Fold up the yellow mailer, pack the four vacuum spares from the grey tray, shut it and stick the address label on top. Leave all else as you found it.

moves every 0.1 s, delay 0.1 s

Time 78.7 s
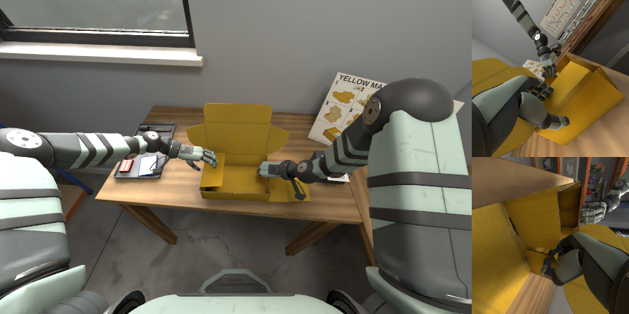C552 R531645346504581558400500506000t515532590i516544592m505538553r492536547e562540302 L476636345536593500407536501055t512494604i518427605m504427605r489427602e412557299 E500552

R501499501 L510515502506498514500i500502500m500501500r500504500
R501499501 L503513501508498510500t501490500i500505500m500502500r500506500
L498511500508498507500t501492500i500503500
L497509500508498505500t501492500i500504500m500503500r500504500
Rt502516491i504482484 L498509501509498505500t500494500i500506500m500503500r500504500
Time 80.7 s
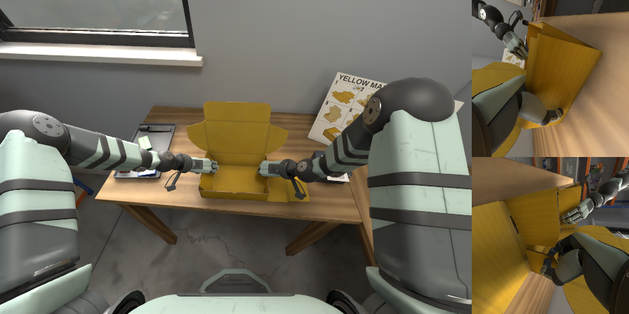C552 R531645347503581559400500506000t515532590i516544592m505538553r492536547e562540302 L474650350512590543401512502025t511477603i518439605m504440605r489442602e418553301 E500552

Lt503485496r501504499
L499500500t504484496i500514497m500507498r501505499
Lt504483495i500514496m500507498
Lt504482494i499515496
Lt504481494i499515496m500507498r500505498
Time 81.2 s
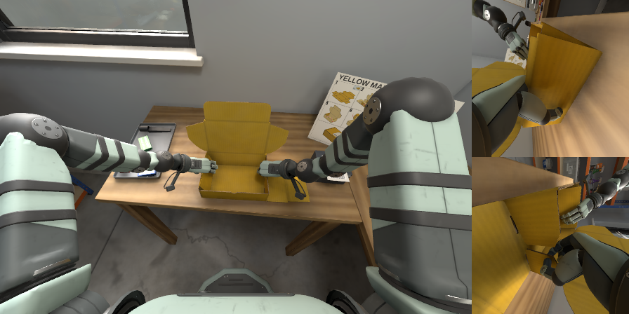C552 R531645347503581559400500506000t515532590i516544592m505538553r492536547e562540302 L474650350513590542401513502021t511476603i518442605m504442605r490443602e418553301 E500552

Lt504480494m500508498
Lt505479493i499515496
L500501499498500499500
L500503497492501498500t505479492i499514495
L500506495486502497500t505481493
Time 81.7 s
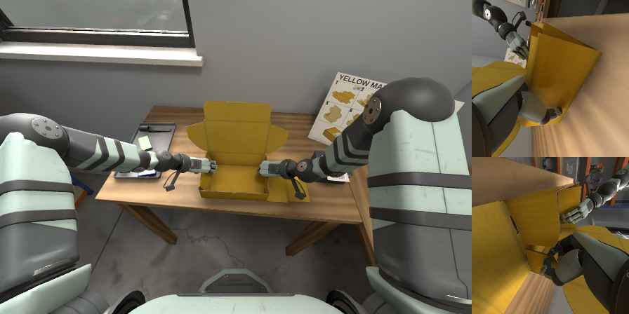C552 R531645347504581559400500506000t515532590i516544592m505538553r492536547e562540302 L474650350513591540401514502018t511474603i517444605m503444605r490444602e418553301 E500552

L500509492483503497500t506482494i500512496m500506498
L500512491485503498500t506484495m500505498r500503500
L500513492t507485495i500510497
L500515492495501500500t505484495i500508498m501503499r500501500
L500516492r500502500
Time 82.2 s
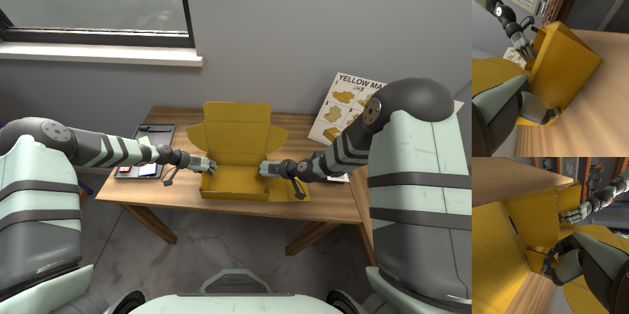C552 R531645347504581559400500506000t515532590i516544592m505538553r492536547e562540302 L474652348518596521402518502016t509474603i517446604m503445604r489445602e418557303 E500552

L500516492
L500517492
L499518492
L499519493r501503499
hold
L499519492
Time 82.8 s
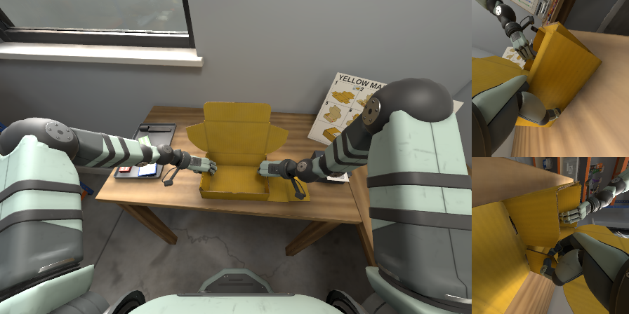C552 R531645347504581559400500506000t515532590i516544592m505538553r492536547e562540303 L474652348517596520402517501016t508474603i517447604m504446604r489445602e419557303 E500552

Lt506484495
Lr500502500
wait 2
L498514493t507480493i500508497m500503499r500503499
L497509492t508475490i500511496m500504498r500504499
L497504492t508474489i500512495m500505498
L497500492499501499500t508472488i500514495m500507498
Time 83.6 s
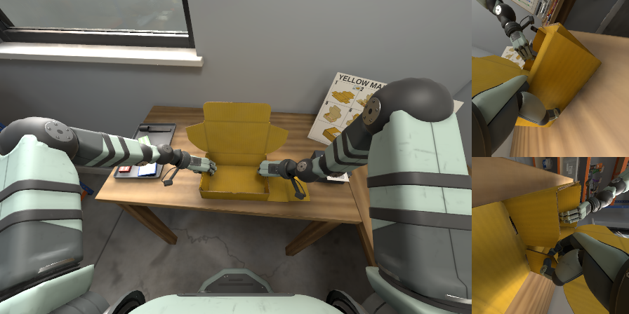C552 R531645347503581558400500506000t515532590i516544592m505538553r492536547e562540302 L473652348516597519401517501014t507474603i517448604m504446604r490446602e419556303 E500552

Li499514495
L499500497r500504499
hold
hold
hold
hold
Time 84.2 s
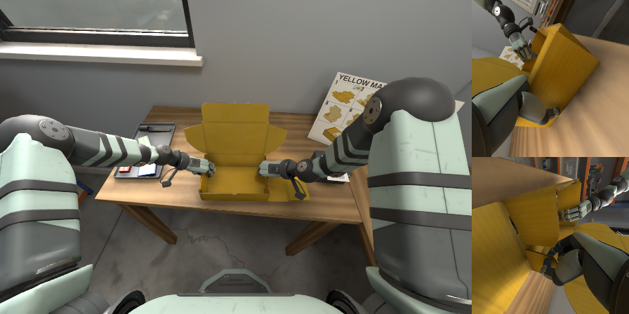C552 R531645346503581558400500506000t515532590i516543592m505538553r492536547e562540302 L473652346515597518401515501012t508473603i517449604m504448604r489448602e418555302 E500552

hold
L500501499t507477491i500510496m500503498
L501504500t506480493i500508497m500502499r501502499
L502506502t505483494i500507498
L502509503t505484495i500505498m500501500r500501500
L502511503500501498500t505485496
L502514502t506486496
L501516501i500504499
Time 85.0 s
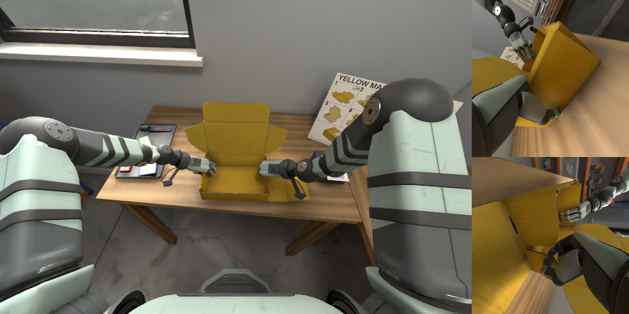C552 R531645347504581559400500506000t515532590i516543592m505538553r492536547e562540303 L474652348517597519401517502014t509475603i517449604m504448604r489448602e419557304 E500552

L501517501t505486496r500502499
L501518500
L500518500t504486497
hold
L500518500i500501500m500499500
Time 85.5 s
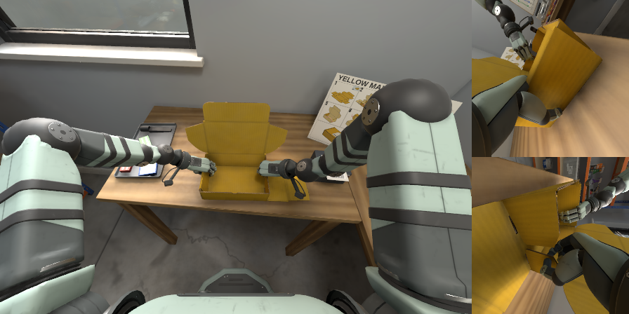C552 R531645348503581559400500506000t515532590i516543592m505538553r492536547e562541304 L474652349517597519401517502014t510476603i517451604m504449604r489449601e419557305 E500552

hold
hold
hold
Lt503486496
hold
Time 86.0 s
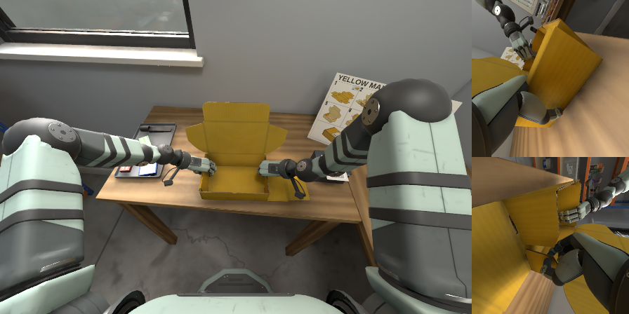C552 R531645348503581559400500506000t515532590i516543592m505538553r492536547e562541304 L474652349517597519401517502015t510476604i517450604m504448604r489450601e419558305 E500552

Rt503516492i505482483
L500518500
hold
hold
hold
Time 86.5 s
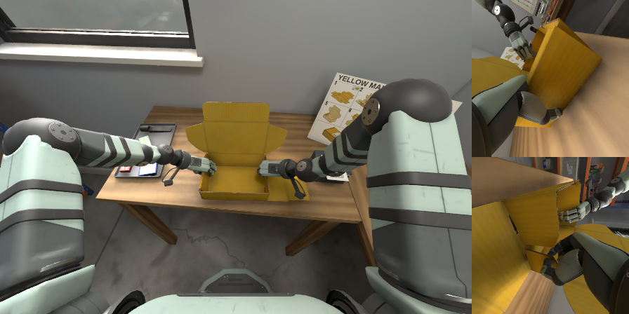C552 R531645348503581559400500506000t515532591i516543592m505538553r492536547e562540304 L474653349517597519401517502014t510476604i517451604m504448604r489450601e419558305 E500552

hold
hold
hold
L500513499t504483495i500503499m500501500
L499508498t505473489i500509496m500504498r500502500
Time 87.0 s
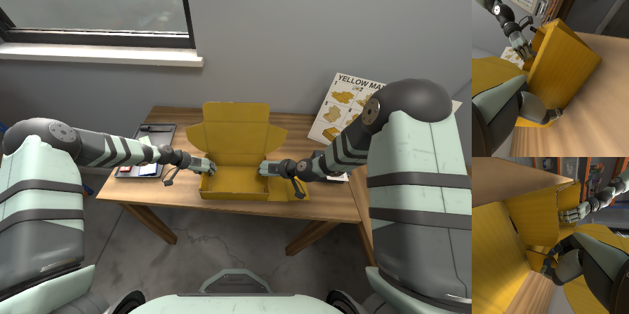C552 R531645348503581559400500506000t515532591i516543592m505538553r492536547e562540304 L474653349516597519401516502014t510476604i517451604m504448604r489450601e419557305 E500552

L498503498499501498500t506470487i500511495m500505498
L498499498t506469487i500511495m500506498
L499498498499501497500i499508497r501502499
Lt506470486i499506498r501502499
hold
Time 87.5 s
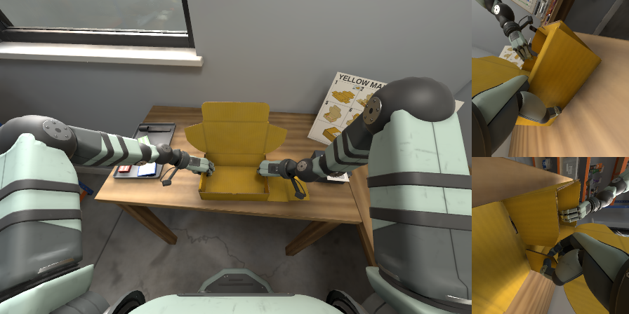C552 R531644346503581558400500506000t515532591i516543592m505538553r492536547e561540301 L472652347515597517401515501005t510472604i517456602m504454602r490452601e419555302 E500552

Lr500501500
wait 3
L501501498t505476489i500504498m500499500
L502504498t504479492i500502499
L503507498t504481493i500501500m500498501r500500501
L504510499t504483494i500499500m500498501
